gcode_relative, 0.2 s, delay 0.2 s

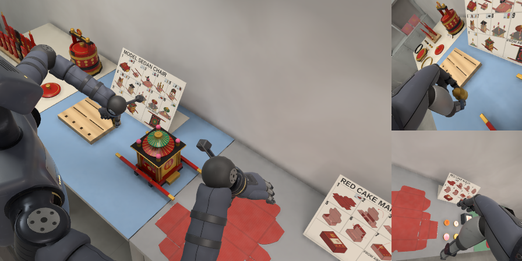R 540 -300 549, 0 0 -100, 100 0 0, 96, tips 15 -12 123, 21 106 124, 4 106 125, -13 107 122, -28 104 102. L 398 433 209, 0 1 -100, 10 -100 -1, 12, tips 15 -27 124, 15 -63 125, 6 -45 63, -11 -43 56, -22 -42 51. Camera 160 -680 1353, 34 59 -73, 89 -45 6

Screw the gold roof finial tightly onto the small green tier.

T2 G91 G1 X27.6 Y-32.9 Z18.6 A0.0 B0.0 C-0.8 S0.0
